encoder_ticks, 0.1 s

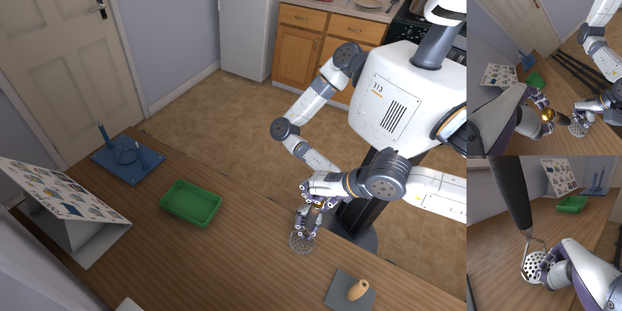R joints 37 9 -93 105 -17 -93 145, 421 112 14, 42 54 -73, 79 -61 0, 0, tips 20 36 123, 17 55 122, 6 44 72, -10 41 64, -22 39 58. L joints 120 55 -117 124 105 -43 -3, 442 120 258, 0 0 -100, -41 91 0, 33, tips 15 -22 125, 24 -70 125, 7 -71 125, -10 -40 66, -22 -39 60. Torso joints 672. Base. Camera 829 372 854, -31 -61 -73, -89 45 0
2473,2148,991,3247,1850,984,3702,0,20,36,123,17,55,122,6,44,72,-10,41,64,-22,39,58,3409,2677,716,3456,3238,1564,2012,33,15,-22,125,24,-70,125,7,-71,125,-10,-40,66,-22,-39,60,672,0,0,2048

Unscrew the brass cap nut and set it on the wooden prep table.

2469,2148,988,3232,1855,991,3703,9,15,30,124,15,63,125,6,44,72,-10,41,64,-21,39,58,3261,2670,874,3364,3395,1432,1665,33,15,-23,125,24,-70,125,7,-71,125,-10,-40,66,-21,-39,60,672,0,0,2048
